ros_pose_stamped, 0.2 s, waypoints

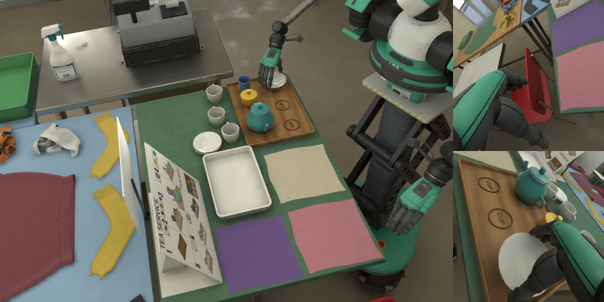R 157 -534 55, 2 11 -99, 92 40 6, 96, tips 15 -16 121, 21 107 124, 4 108 125, -12 105 122, -28 101 104. L 400 331 214, 0 1 -100, -100 0 0, 96, tips 15 12 123, 21 -106 124, 4 -106 125, -13 -107 122, -28 -104 102. Base. Camera 1158 661 1282, -35 -58 -73, -81 58 -7
right_pose: {position: {x: 0.1568, y: -0.5339, z: 0.0554}, orientation: {x: -0.547, y: -0.835, z: -0.053, w: 0.023}}
right_gripper: {position: 0.0960}
right_thumb: {thumb_x: 0.0152, thumb_y: -0.0162, thumb_z: 0.1207}
right_index: {index_x: 0.0207, index_y: 0.1068, index_z: 0.1238}
right_middle: {middle_x: 0.0038, middle_y: 0.1078, middle_z: 0.1249}
right_ring: {ring_x: -0.0124, ring_y: 0.1051, ring_z: 0.1218}
right_little: {little_x: -0.0284, little_y: 0.1008, little_z: 0.1036}
left_pose: {position: {x: 0.3997, y: 0.3310, z: 0.2143}, orientation: {x: -0.707, y: 0.707, z: 0.001, w: 0.004}}
left_gripper: {position: 0.0960}
left_thumb: {thumb_x: 0.0151, thumb_y: 0.0120, thumb_z: 0.1231}
left_index: {index_x: 0.0211, index_y: -0.1057, index_z: 0.1242}
left_middle: {middle_x: 0.0040, middle_y: -0.1063, middle_z: 0.1253}
left_ring: {ring_x: -0.0125, ring_y: -0.1069, ring_z: 0.1216}
left_little: {little_x: -0.0281, little_y: -0.1044, little_z: 0.1022}
base: {forward: 0.0000, left: 0.0000, turn_left: 0.000}

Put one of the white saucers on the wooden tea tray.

right_pose: {position: {x: 0.1533, y: -0.5330, z: 0.0431}, orientation: {x: -0.547, y: -0.835, z: -0.052, w: 0.023}}
right_gripper: {position: 0.0933}
right_thumb: {thumb_x: 0.0136, thumb_y: -0.0119, thumb_z: 0.1217}
right_index: {index_x: 0.0209, index_y: 0.1037, index_z: 0.1244}
right_middle: {middle_x: 0.0046, middle_y: 0.1046, middle_z: 0.1250}
right_ring: {ring_x: -0.0119, ring_y: 0.1024, ring_z: 0.1225}
left_pose: {position: {x: 0.3995, y: 0.3312, z: 0.2140}, orientation: {x: -0.707, y: 0.707, z: 0.001, w: 0.003}}
base: {forward: 0.0000, left: 0.0001, turn_left: 0.000}
